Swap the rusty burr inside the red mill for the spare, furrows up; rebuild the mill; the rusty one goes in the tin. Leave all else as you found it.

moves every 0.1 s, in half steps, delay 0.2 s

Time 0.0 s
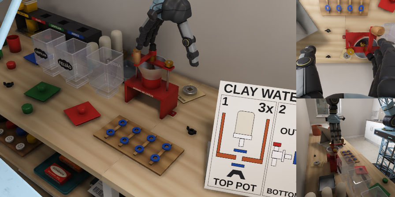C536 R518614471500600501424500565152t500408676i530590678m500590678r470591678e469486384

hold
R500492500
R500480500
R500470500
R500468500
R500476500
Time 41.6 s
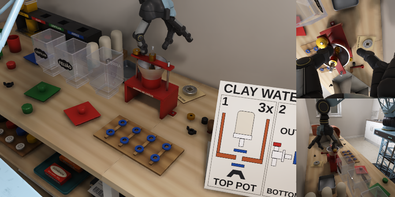C536 R509628508499600500586501551059t500458675i530625657m500540678r470625657e453507421

R447498505t500499500
R453498477t500497500
R473498457t500496501
R493498447t500495501
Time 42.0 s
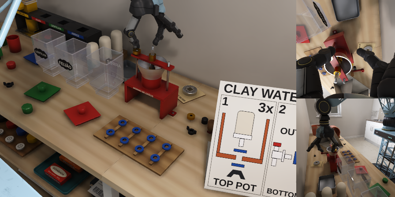C536 R500628512500600500586500551056t500461675i530625657m500540678r470625657e449507423

R524500447t500496501
R545500459
R559500485
R562500513t500505499
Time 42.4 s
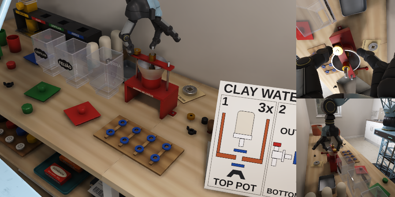C536 R501628502500600500586500551065t500452676i530625657m500540678r470625657e448501417

R540500542t500507499
R509500561t500508499
R472500557t500506500
R451500539
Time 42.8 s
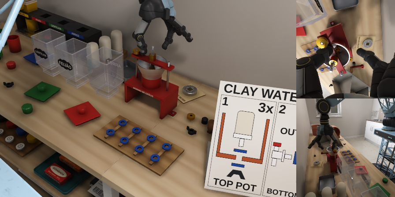C536 R509628508499600500586501551059t500458676i530625657m500540678r470625657e453507421

R447498505
R453498477t500499500
R471498458t500497500
R495498447t500495500
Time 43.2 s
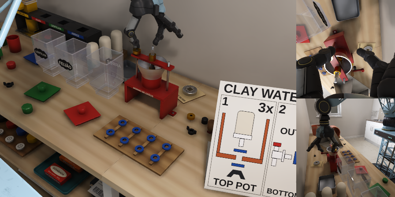C536 R500628512500600500586500551055t500462676i530625657m500540678r470625657e449507423

R526500448t500494500
R547500460
R559500485t500501500
R560500512t500505500
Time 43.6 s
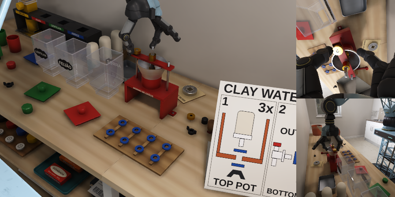C536 R501628502500600500586500551065t500452676i530625657m500540678r470625657e448501417

R543500541t500507500
R509502561t500509500
R474502558t500507500
R451500541
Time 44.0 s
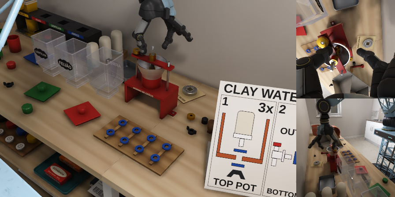C536 R510628506500600500586500551062t500455676i530625657m500540678r470625657e453504419

R445498506
R453498479t500499500
R472498459t500497500
R494498451t500495500
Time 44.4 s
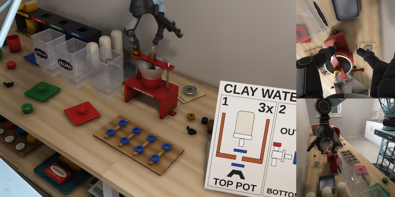C536 R500628512500600500586500551055t500462676i530625657m500540678r470625657e450507423

R507500461t500495500
R509500480t500498500
hold
hold
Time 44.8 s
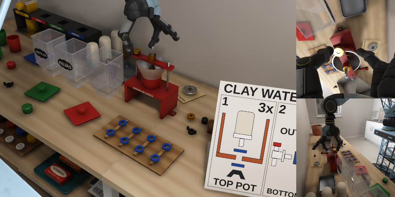C536 R497628504500600500586500551062t500455676i530625657m500540678r470625657e447501418

R524500487
R541500477t500502500
R560500488t500504500
R560498512t500506500
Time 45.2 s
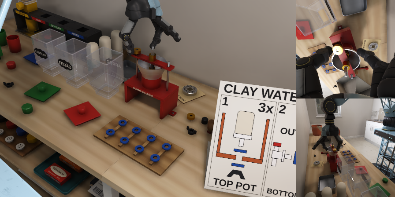C536 R501628502500600500586500551065t500452676i530625657m500540678r470625657e449501417

R538500542t500508499
R506500560
R473500556t500505499
R451500539t500502500
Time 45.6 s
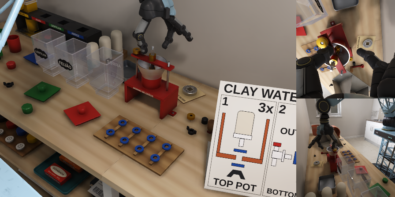C536 R509627508499600500586501551058t500459676i530625657m500540678r470625657e454506421

R447500507t500499500
R453498479t500497501
R471498458t500496501
R494498445t500494501e487468475
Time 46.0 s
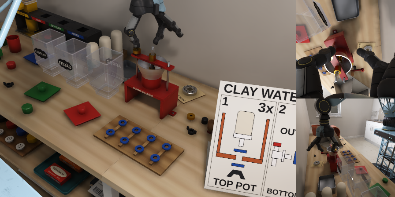C536 R500628512500600500586500551055t500462675i530625657m500540678r470625657e450507423

R524500447t500495501
R546500462t500498500
R559502487t500501500
R562500513t500504499
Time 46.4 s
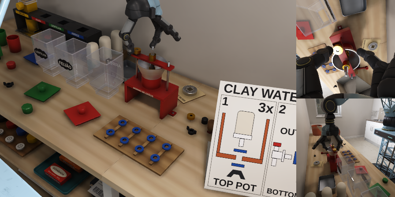C536 R499627503500600500586500551064t500453676i530625657m500540678r470625657e447500418

R540500542t500506499
R510500560t500508499
R472502557t500506500
R451500541t500503500
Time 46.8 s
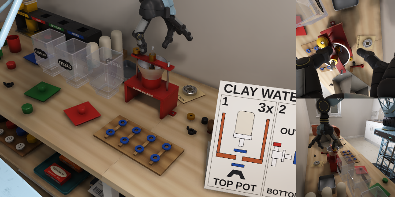C536 R509627507499600500586501551060t500457675i530625657m500540678r470625657e453506421

R447500507
R452498476t500498500
R473498457t500497500
R495498447t500495501
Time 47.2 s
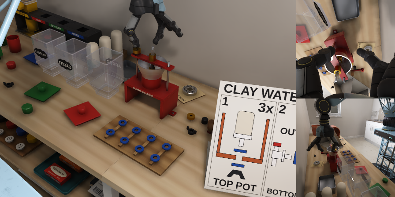C536 R499627511500600500586500551055t500462675i530625657m500540678r470625657e448505422

R526500448t500495501
R547500460
R559500487
R561502515t500504500
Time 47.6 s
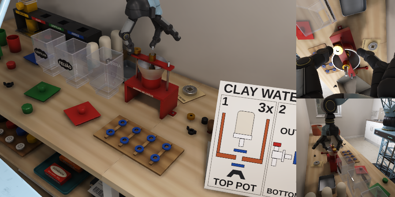C536 R500627503500600500586500551063t500454676i530625657m500540678r470625657e447500417

R540502542t500506500
R510502560t500508499
R472500557
R451500539t500503499
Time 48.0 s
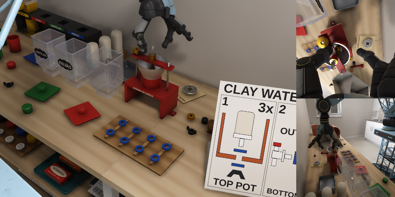C536 R509627508499600500586501551060t500457676i530625657m500540678r470625657e453506421

R447500505
R452500476t500499500
R456498447t500497501
R463500432
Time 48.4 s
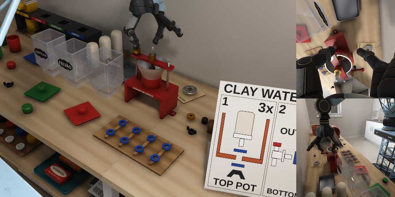C536 R500627512500600500586500551056t500461675i530625657m500540678r470625657e449506423

R477500450t500497501
R491500481
Rt500499500
hold
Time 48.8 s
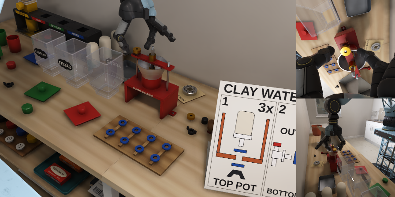C536 R493627501500600501586500551059t500458676i530625657m500540678r470625657e444498415

Rt500502500m500499500
R500498500500496500500t500505500m500495500
R500500500
Rt500505500m500495500
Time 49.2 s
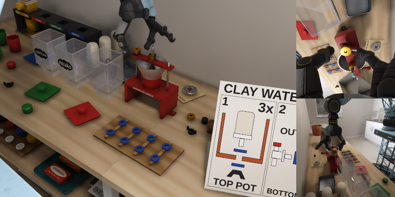C536 R493627501500600500586500551059t500458676i530625657m500540678r470625657e444498416

R500500500500502500500t500506500m500495500
Rt500506500m500495500
R500500500500502500500t500506500m500495500
Rt500506499m500495500
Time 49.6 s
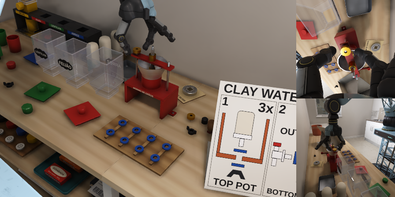C536 R493627501500600500586500552047t500464676i530625657m500534678r470625657e445498415

Rt500506500m500495500
Rt500506500m500495500
Rt500505500m500496500
Rt500505500m500496500
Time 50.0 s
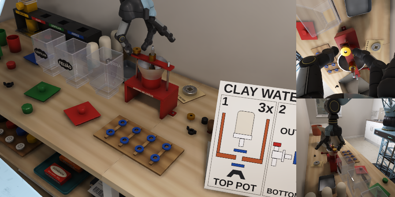C536 R493627501500600500586500551034t500470676i530625657m500528678r470625657e444498416

Rt500505500m500496500
Rt500502500m500496500
Rm500499500
Rt500506498i500497502m500492498r500497503
Rt500511496i500493506m500485494r500495505
Rt500514495i500493506m500480492r500493506
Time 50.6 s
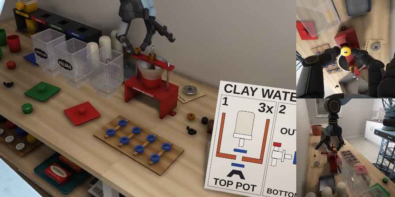C536 R493627501500600500586500551026t500475676i530625657m500524678r470625657e444498416

Ri500492506r500492506
R501496498t500514495i500492506m500481493r500492506
R503494499i500492506r500492506
R503492499i500492505r500492505
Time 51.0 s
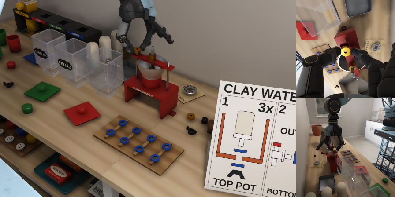C536 R493627501500600500586500551023t500476676i530616664m500522677r470616664e444498415

R500494500i500492505r500492505
R500494500i500492505r500492505
Ri500492505r500492505
Ri500492504r500492505
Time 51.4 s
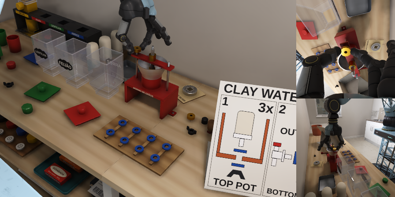C536 R493626501500600500586500551022t500476676i530607670m500522677r470607670e444497415

hold
R501498498
R501486498i500496502
R500470500
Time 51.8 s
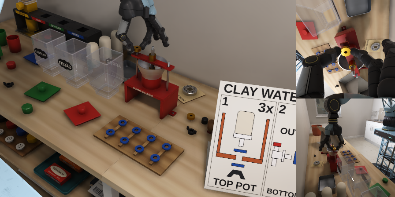C536 R493626501500600500586500551022t500476676i530598675m500522677r470599675e444497415

R500446500
R503430497
R509424480500498500500
R520430461500496500500
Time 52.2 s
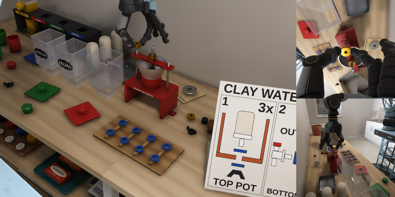C536 R494620501500600500586500551022t500477675i530595676m500522677r470598675e444495413

R533448432500494500500
R548468410497494501500
R562492401497494501500
R570510409499492502500
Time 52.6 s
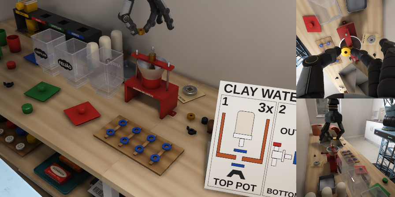C536 R499606491500600501584499554022t500477675i530594677m500522677r470598675e444486400

R576532429500492500500
R581544453500494500500
R586560484498494499500e551538534
R591570508498494499500e558554551
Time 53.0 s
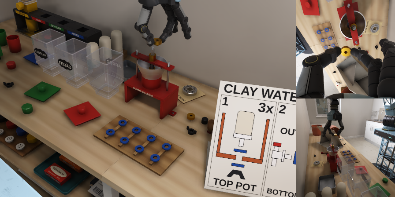C536 R513609474500600501581500558022t500477675i530594677m500522677r470598675e451485396

R588582529500492500500e567570561
R585590541500492500500
R576598545501492498500
R567604546501492498500
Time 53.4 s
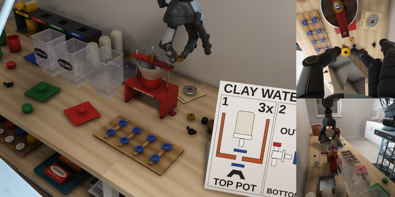C536 R532624477499600500578501562022t500477675i530594677m500522677r470598675e464499407

R553610542503492499500
R546618534503492499500
R529624524
R517622516502496496500
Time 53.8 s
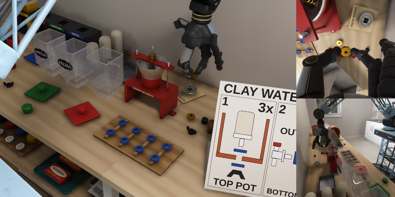C536 R544643484499600499575501566022t500477675i530594677m500522677r470598675e474513416

R507604508502496496500
R500580504
R497554501
R497534501
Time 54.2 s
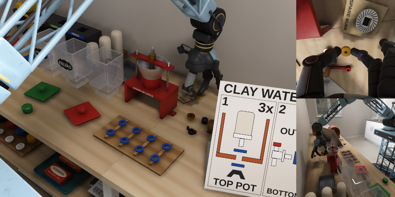C536 R548667488500600499572501569022t500477675i530594677m500522677r470598675e482529423

R500518500
hold
hold
hold
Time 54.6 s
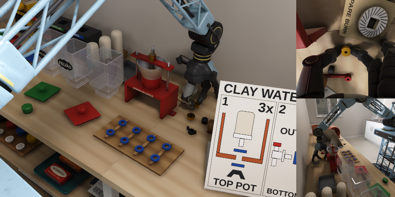C536 R548676488500600500572500569022t500477675i530594677m500522677r470598675e484534425

Rt500510497m500485495
R497498501t500503499m500495499
Rt500499500m500501500
R500498500
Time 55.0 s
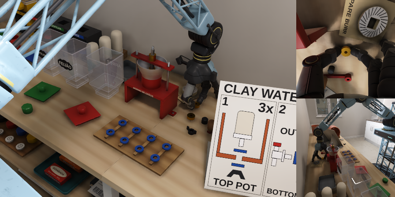C536 R548676488500600500572500569023t500476676i530594677m500523678r470598675e484534425

Rt500499500
Rt500499500m500500499
R500496500t500497500m500502500
R500492500t500496500m500504500
